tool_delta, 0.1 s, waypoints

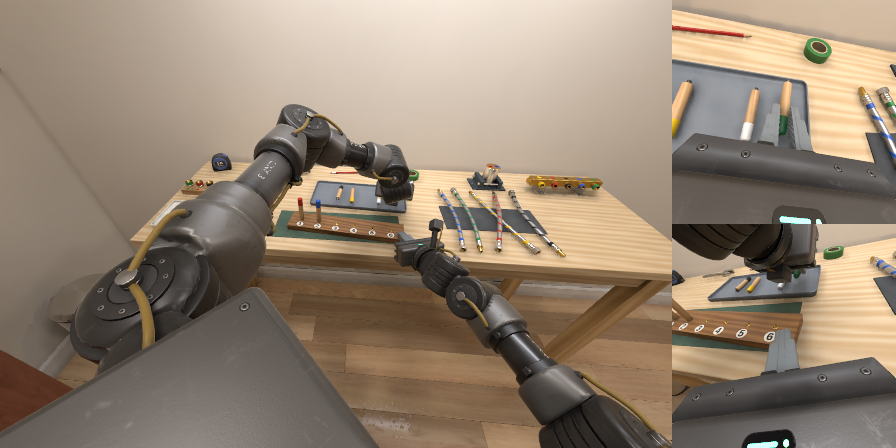R 187 502 537, -20 33 92, 98 0 21, 0. L 196 493 744, 19 58 79, 97 0 -24, 13. Camera 536, 0 65 76, 100 0 0

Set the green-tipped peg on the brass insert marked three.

R493501502500499500500 L505501498501499500496
